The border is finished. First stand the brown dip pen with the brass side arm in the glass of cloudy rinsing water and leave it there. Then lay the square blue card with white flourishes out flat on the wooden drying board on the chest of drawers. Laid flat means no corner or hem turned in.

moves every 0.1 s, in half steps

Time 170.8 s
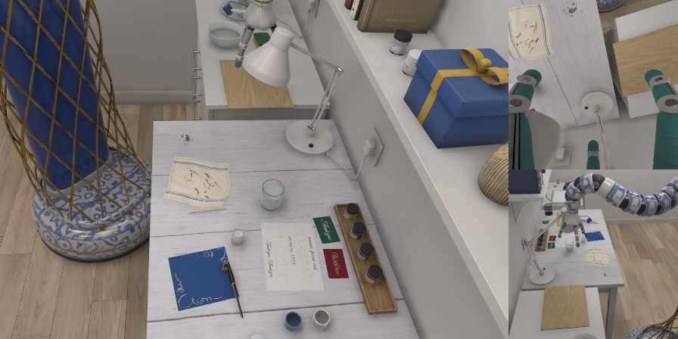C547 R517671526500600500560500580142t500418647i571541647m429541647e453609539

R498498501
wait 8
R496502505499502498500t500501500i499500500m501500500
R474516514495510498500t500512500i490494500m510494500
R448534526489518497500
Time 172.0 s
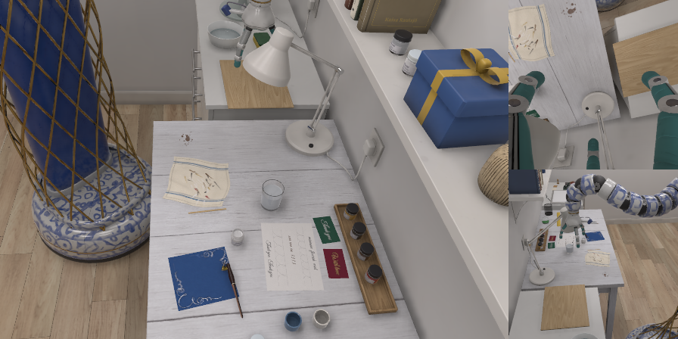C547 R515673528501600498562501578132t500426647i564537647m436537647e452609541

R423552538484528495500t500510499i491495499m509495499
R407562542478534494500t500507499i491495499m509495499
R398568531476540493500t500506500i490495500m510494500
R392570511472546490500t500505500i490494500m510494500
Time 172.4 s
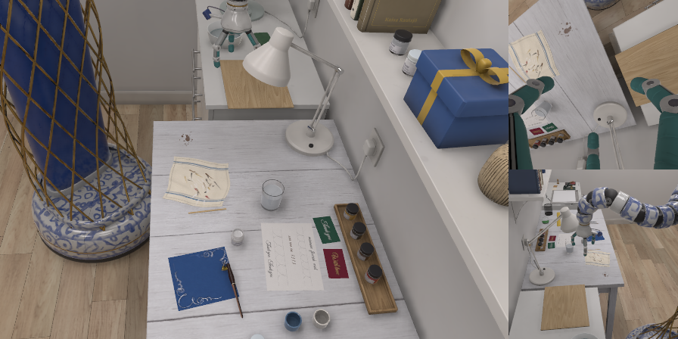C547 R500683533503599487577506564108t500436647i553531647m447530647e437617559

R393566483468552488500t500506500i489494500m511494500
R396560456467556486500t500507500i490494500m510494500
R409548429469556485500t500508500i490494499m510494499e419582526
R429534404473554483500t500509500i490494495m510494495e442582498
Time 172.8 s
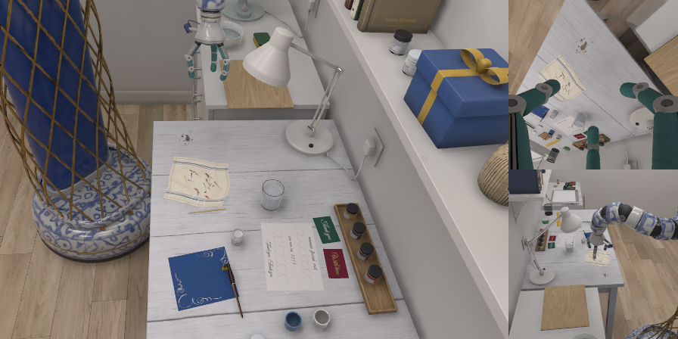C547 R483693525504595469594507535083t500445646i540523646m460523646e420628570

R448520387477550483500t500509500i490494491m510494491
R464510376479546482500t500509500i488493488m512493488
R478504368481542483500t500512495i490494491m510494491e503532455
R487498364484540484500t500512491i491494495m509495495e517524447
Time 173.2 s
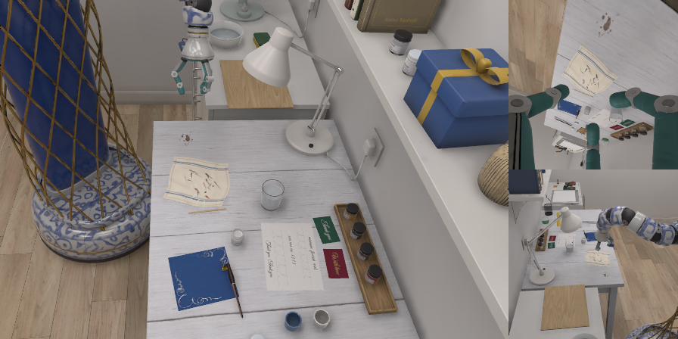C547 R477695503504590457600499507051t500459644i526515634m474515634e415638564

R496494363486538483500t500512488i492496498m508496498e529518441
R506490365489536483500t500512491i495497499m505497499e536520432
R513486365490532482500t500509495
R517486365493532483500t500506498i499499500m501499500
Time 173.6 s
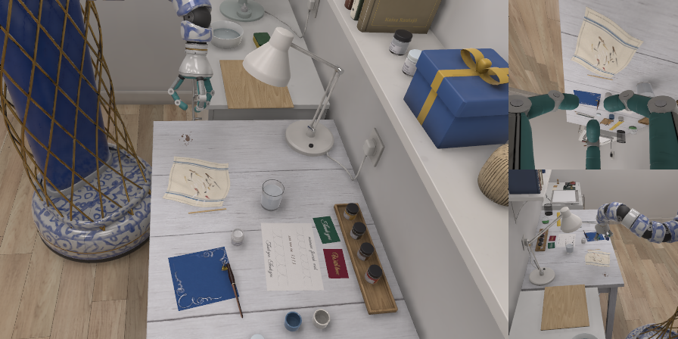C547 R478693479503587451599489487033t500473633i520511632m480511632e422641553

R522484365495530482500t500504499
R526484368495530482500t500502501
R530482367496530480500t500500499i494497497m506497497
R536482369496530480500t500502500i499500500m501500500
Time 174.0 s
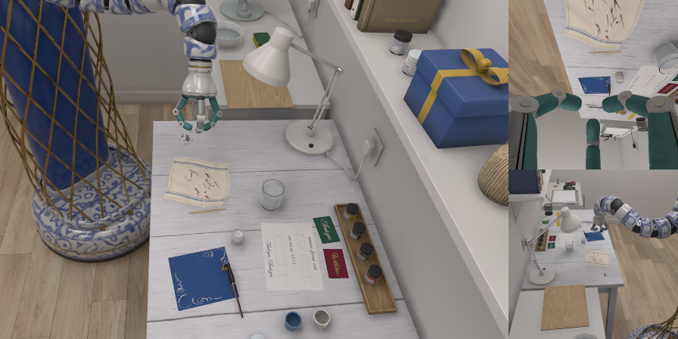C547 R483691455503586448593478469027t500475632i517510631m483510631e431643537

R538482370498530480500i501501501m499501501
R540484373500530479500e553486389
R543484374502532478500t500501500e551480385
R546482372503532476500e548476380
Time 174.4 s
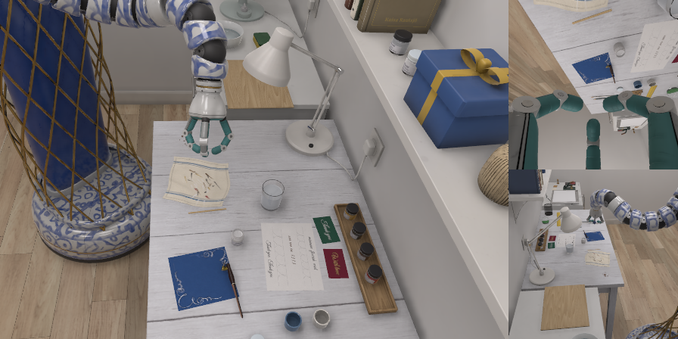C547 R490688432502585448582468452029t500477633i519511633m481511633e440641517

R550484375504534475500
R553486375505536472500
R560486376509538470500
R561490378510540467500
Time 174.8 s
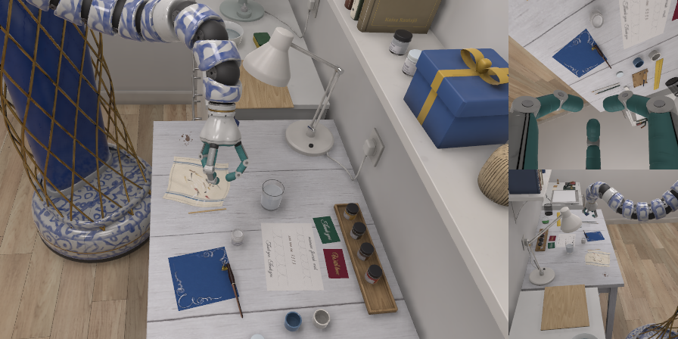C547 R500686410504587450563459434029t500477632i519511633m481511633e448637494

R561492382513542466500
R559494390515544465500
R558496398518546463500
R552504408520550462500
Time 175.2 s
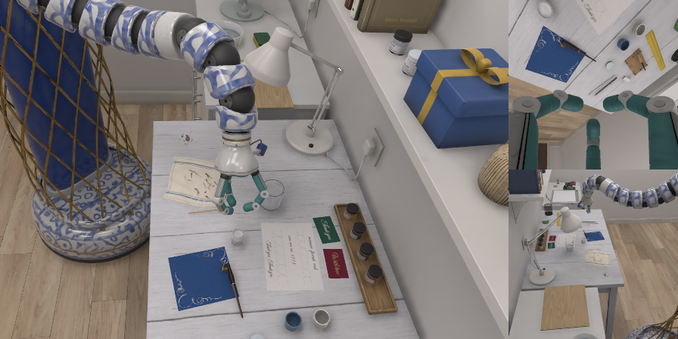C547 R510686390509589456533456417029t500477632i519511633m481511633e452629467

R546504413522552461500
R539508422525554459500
R535508431528552460500
R523512437529552461500
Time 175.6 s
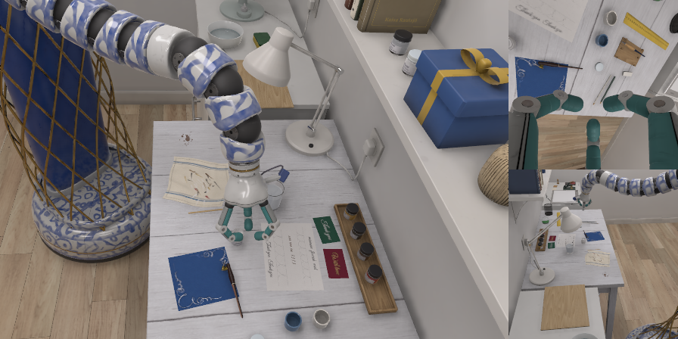C547 R517688376516592465495465406029t500477632i519511633m481511633e452621443

R518512449527548462500
R512510459522542470500
R510508476517532477500
R505504488510518485500
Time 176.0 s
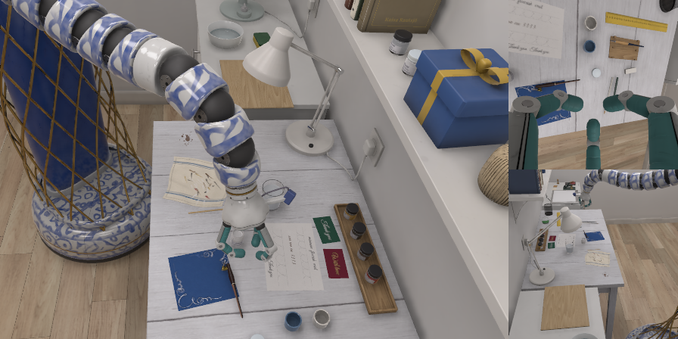C547 R519691369524593472467481407029t500477632i519511633m481511633e449616429

R504498498
hold
hold
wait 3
R501494506
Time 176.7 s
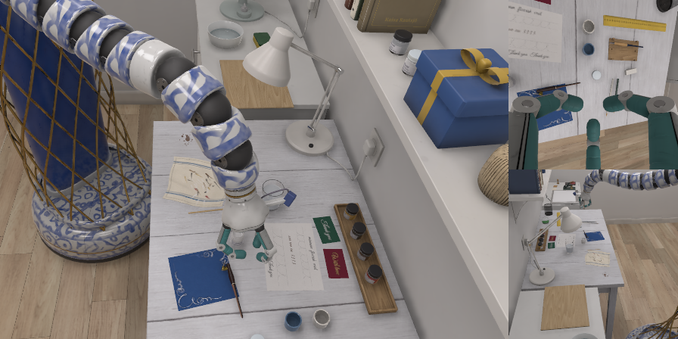C547 R519691368526593473466483408029t500477632i519511633m481511633e448617428

hold
hold
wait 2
R499502503
R499510503e504510498
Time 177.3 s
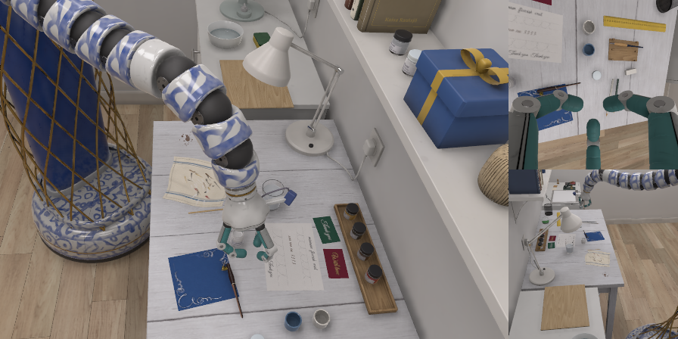C547 R519690369526593473466483408029t500477632i519511633m481511633e448617428

R499520503e504522498
R499532503e501534497
R496546502e501544493
R497556504e502550495
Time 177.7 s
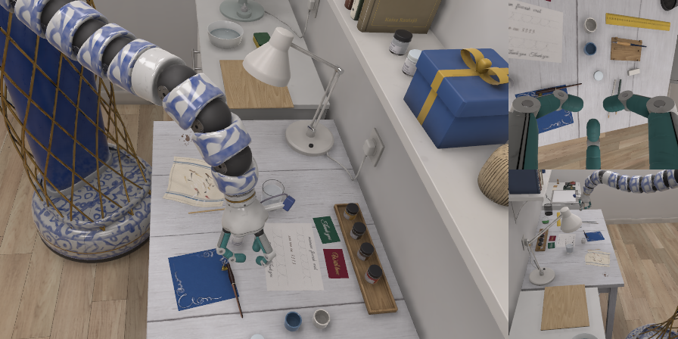C547 R519696369526593473466483408029t500477632i519511633m481511633e448622428

R499554503e502548495
R499552503e502546495
R499546503e502542495
R498540501e502540495
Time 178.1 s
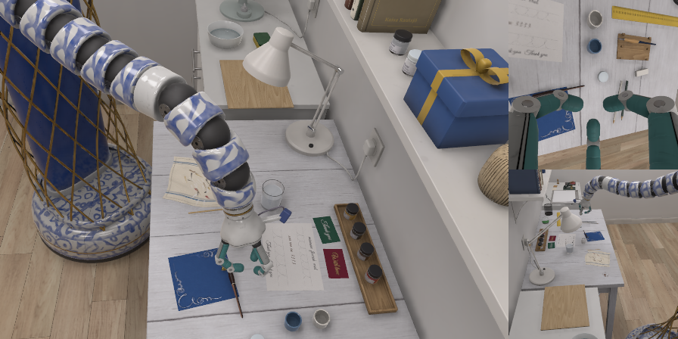C547 R519706369526593473466483408029t500477632i519511633m481511633e448631428

R501536502e503538496
R501538502e502538495
R499542503e500542496
R499542503e501544497
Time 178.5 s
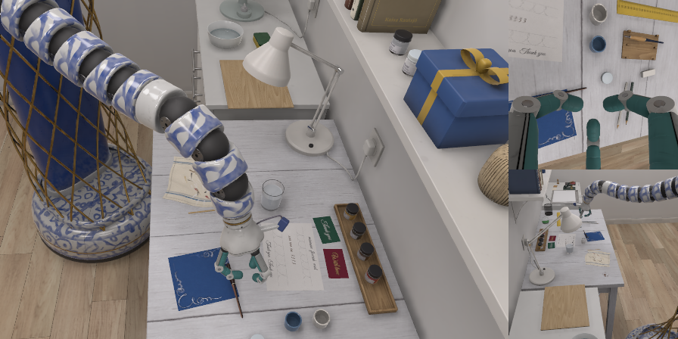C547 R519713369526593473466483408029t500477632i519511633m481511633e448638428

R499542503e503544496
R501542502e503542496
R499544503e502542495
R499544503e502542495
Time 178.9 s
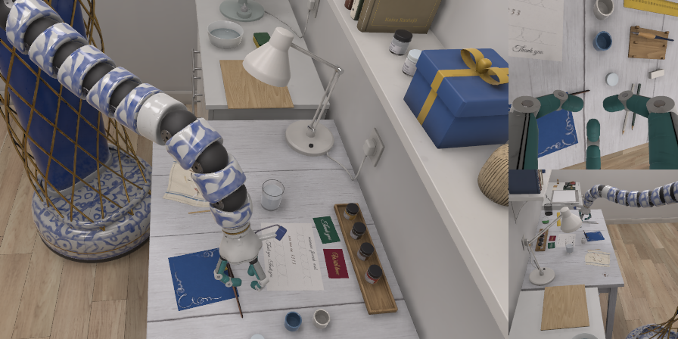C547 R519721369526593473466483408029t500477632i519511633m481511633e448646428

R499542503e501542497
R499540503e503540496
R499536503e502538495
R500542504e502540495
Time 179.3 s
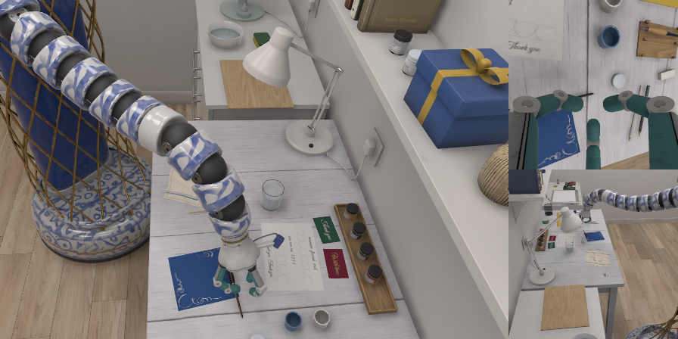C547 R519729369526593473466483408029t500477632i519511633m481511633e448654428

R499544503e502542495
R498540501e503542496
R501536502e503538496
R501540502e503540496
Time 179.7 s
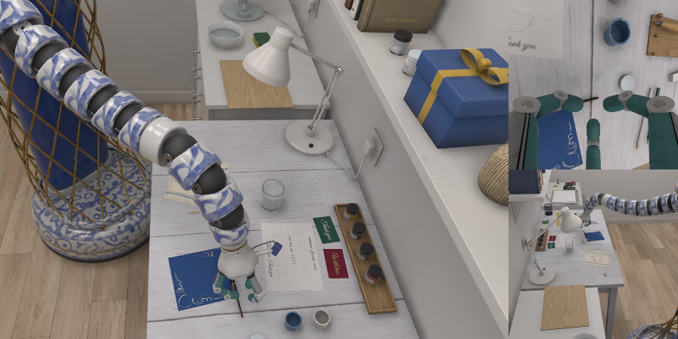C547 R519736369526593473466483408029t500477632i519511633m481511633e448662428

R500542504e502540495
R499538503e501542497
R499530503e501540497
R498518501e501530497
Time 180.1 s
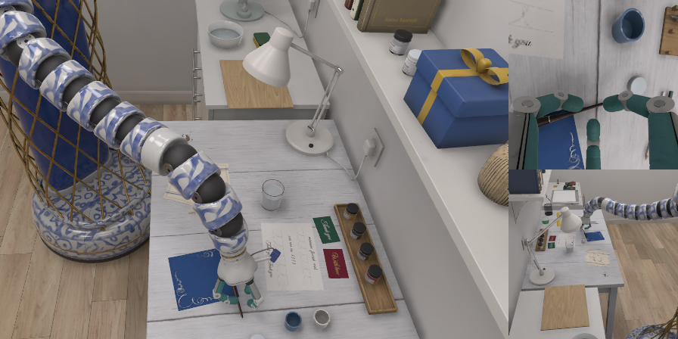C547 R519743369526593473466483408029t500477632i519511633m481511633e448669428

Re500512496
R499502503
hold
hold
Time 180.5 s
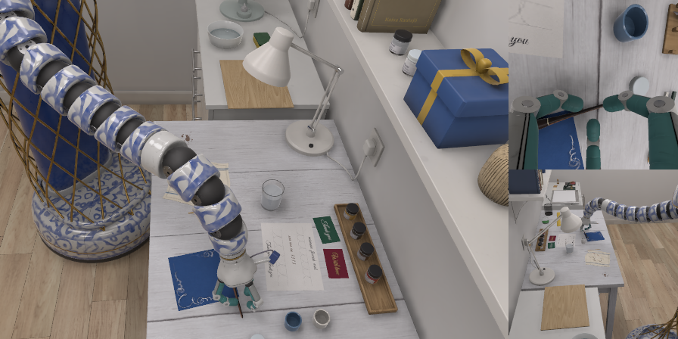C547 R519744369526593473466483408029t500477632i519511633m481511633e448671428

hold
hold
R497498504
R496502505
R494506506500498500500
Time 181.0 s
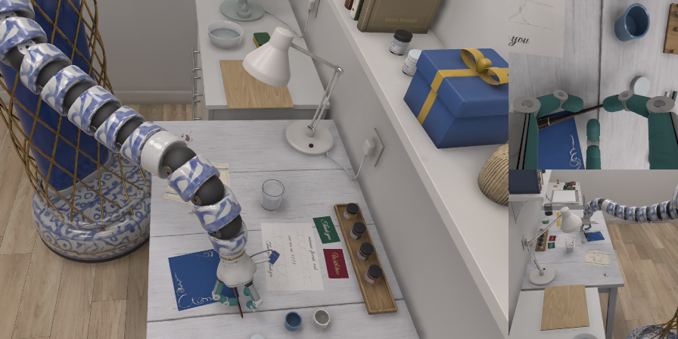C547 R519745369526593473466483408029t500477632i519511633m481511633e448671429

R492510507
R492510507
R492510507498498501500
R494510506
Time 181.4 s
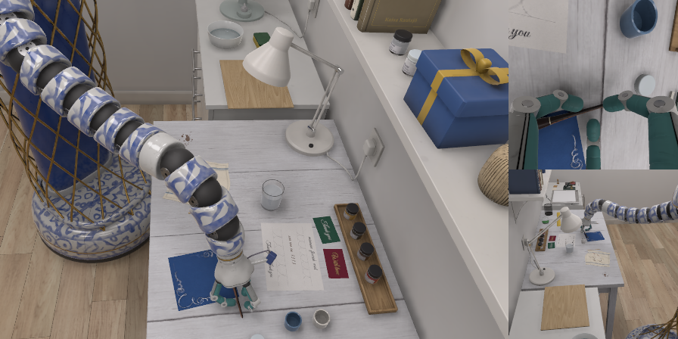C547 R518747369526593473467482407029t500477632i519511633m481511633e447674429

R497510506
R497510504
R497508504
R497508504
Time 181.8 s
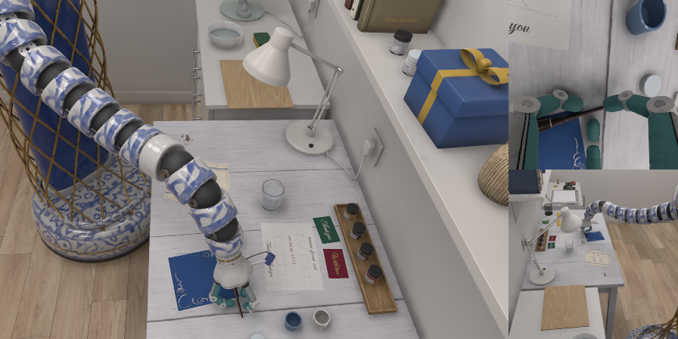C547 R517749370526593473467482407029t500477632i519511633m481511633e447675430

R499508503
R499508503
R501508502
R499498503
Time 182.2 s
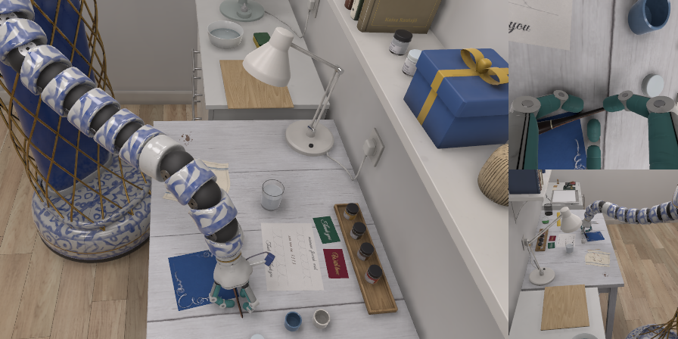C547 R517749370526593473467482407028t500478632i519511633m482512632e447675430

R498496501
hold
Rt500500501m498499501
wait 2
R501500502t500505500i496497500m504498500
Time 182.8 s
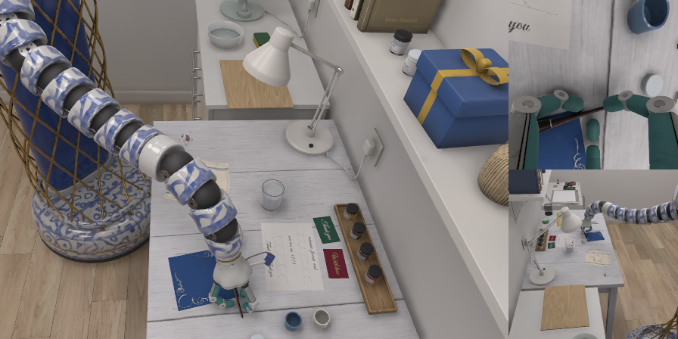C547 R517749370526593473467482407028t500478633i519511633m481511633e446675430

R501502502
R501504502t500505500i495497500m504498500
R499506503t500504500i495497500m504498500
R499506503t500503500i495498499m504498500
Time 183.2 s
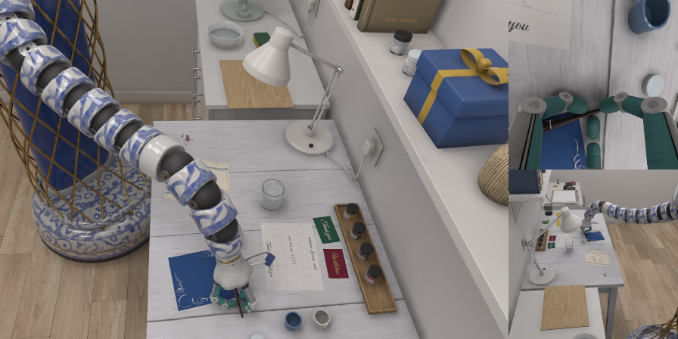C547 R517750370526593473467482407016t500484632i514508633m486509632e447675430

R499508503t500503501i495497500m503498501
Rt500503501i496498500m503497501
Rt500503501i496497500m503497501
Rt500503501i499500500m500499501
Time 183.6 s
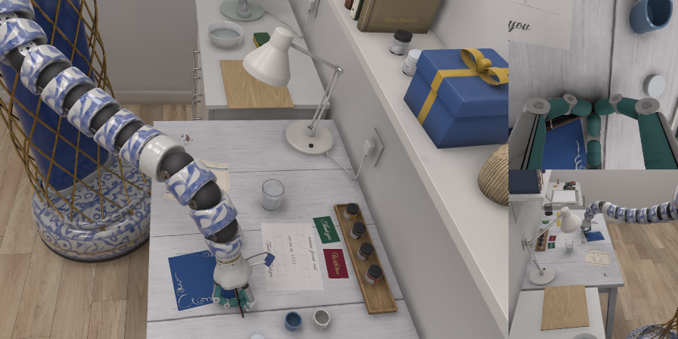C547 R517750370526593473467482407007t500489632i510505633m490507632e447675430

Rt500504501m498500501
Rt500504501
Rt500504501
Rt500499500i498499499m500499500
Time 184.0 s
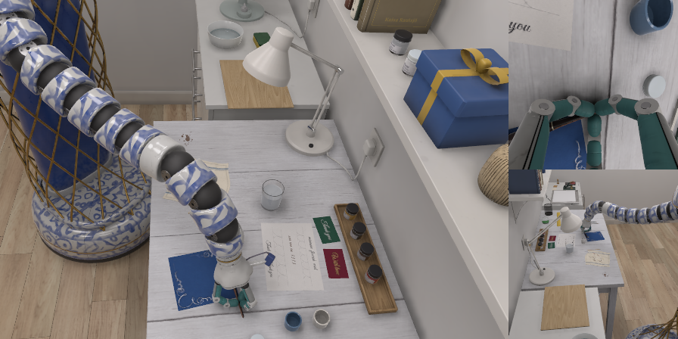C547 R517750370526593473467482407004t500493633i509505633m490508632e447675430

Rt500501498i496497497m503497498
Rt500503497i493496495m505495497
R498502501t500504497i492497494m506495496
R498492501i493498495m506495497
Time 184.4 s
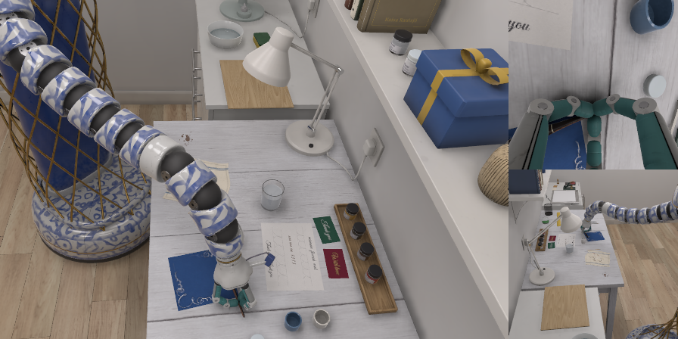C547 R517750370526593473467482407003t500493631i508502632m490507631e447675430

R498478501
R498460501
R499446503t500502499i496500497m504496497
R501440502
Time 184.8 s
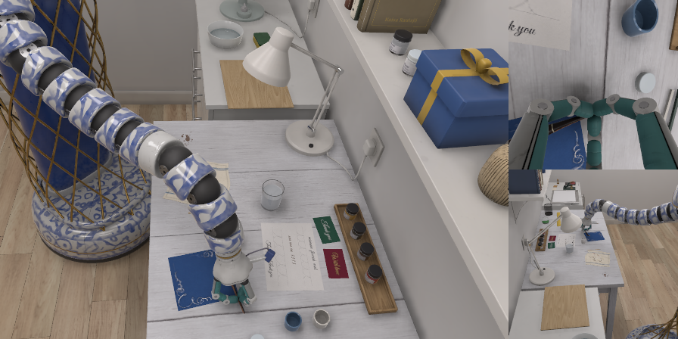C547 R517744370526593473467482407003t500493631i508503632m490507632e446675431

R502440499i496500498
R501460502
hold
Ri495499497
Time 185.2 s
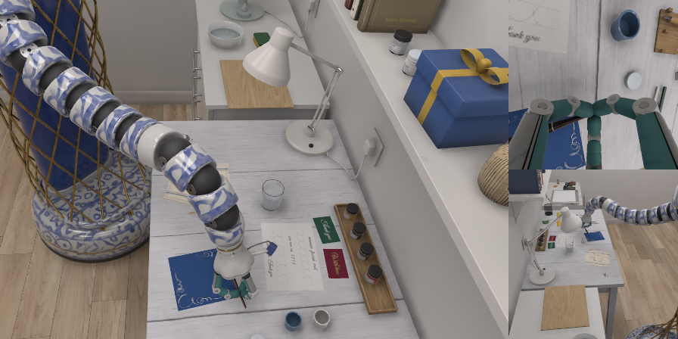C547 R517738370526593473467482407003t500493631i508503632m490507632e447673432

hold
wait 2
R507474521494494494500e496506523
R516452541488490491500
R523432563482486485500
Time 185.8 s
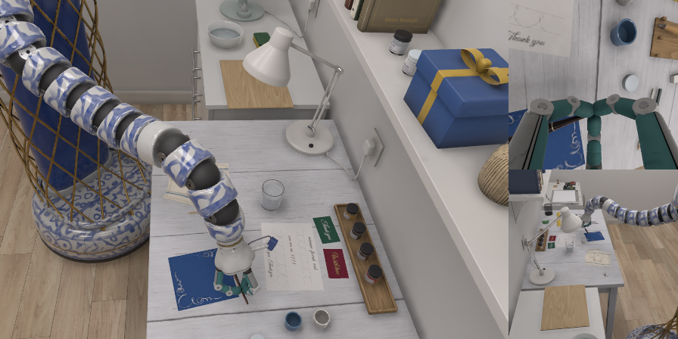C547 R518734372529591471469480407003t500493631i508503632m490507632e447673436

R523432572480486484500t500503498
R523430576477484483500t500504498i493498496m505495496
R529428591473482480500m506495496
R533426603469478476500
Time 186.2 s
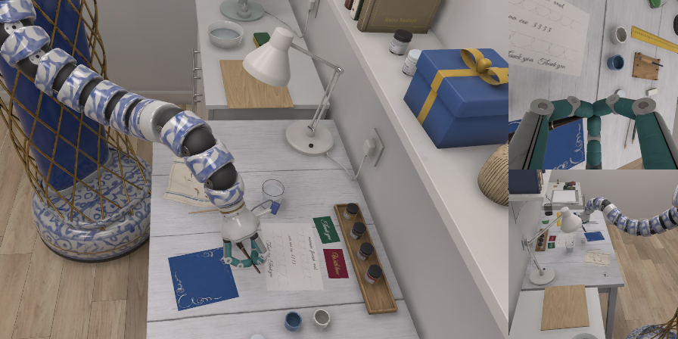C547 R524721385542583463476471407002t500493632i508502632m490507632e448680456

R536432612465476474500
R539438618462474473500i494498495
R541448621461474471500
R542454623461474471500
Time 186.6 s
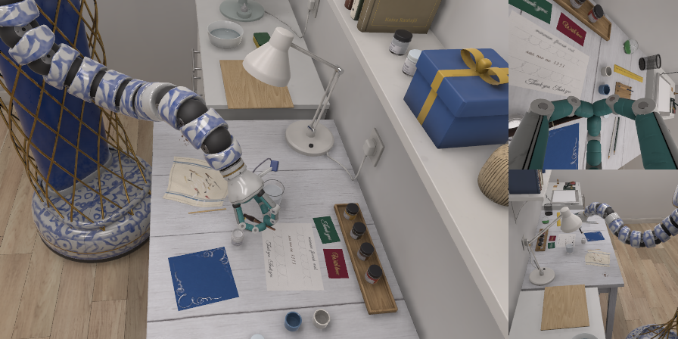C547 R531709404561566456483456412002t500493632i508502632m490507632e446687481

R542464623460474469500
R543470625459474470500e462552619
R544480626459472470500
R546478625460472469500
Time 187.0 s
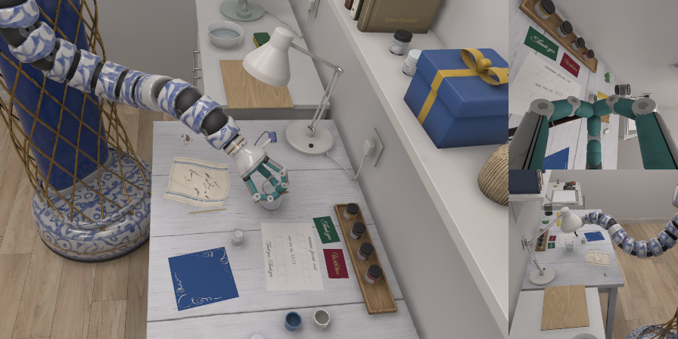C547 R539703424577543454488439422002t500493632i508502632m490507632e440695501

R544482622462472468500
R541482612463476470500
R534484595469478473500
R524490573476484481500
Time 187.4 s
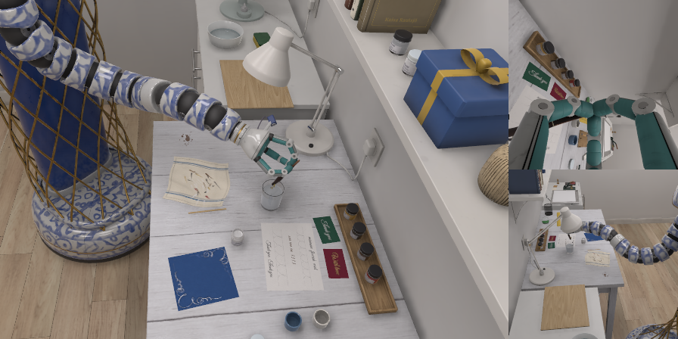C547 R546699443589520459487426434002t500493632i508502632m490507632e433705510

R513494545487490489500
Rt500503498i495499496m505496497
Rt500502499i496500497m503497498
hold
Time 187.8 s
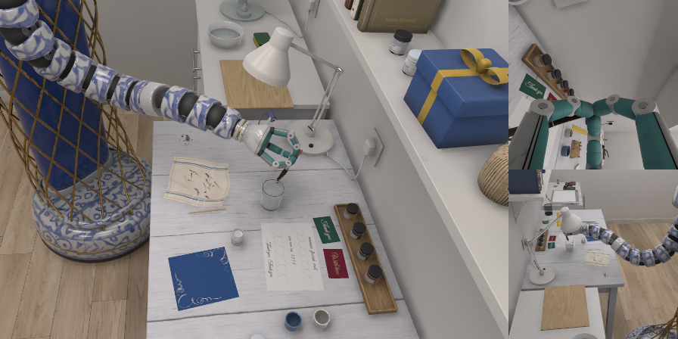C547 R548698448592514462486423438002t500493632i508503632m490507632e431709511

hold
hold
R501502502501500506500
R501504502504500511500
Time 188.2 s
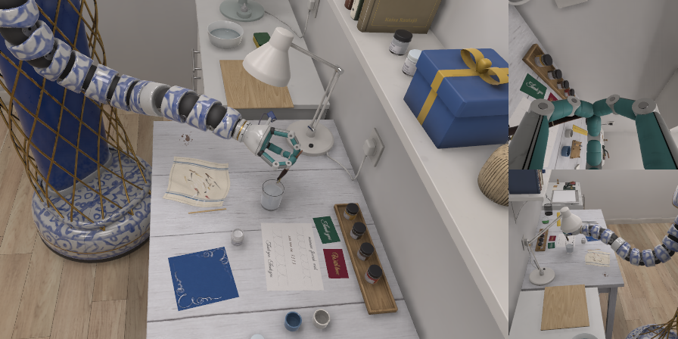C547 R548699448591515462487423438002t500493632i508503632m490507632e431709511

R502508499505500518500
R500512500508500519500
R499524498508500519500
R497536499508500519500
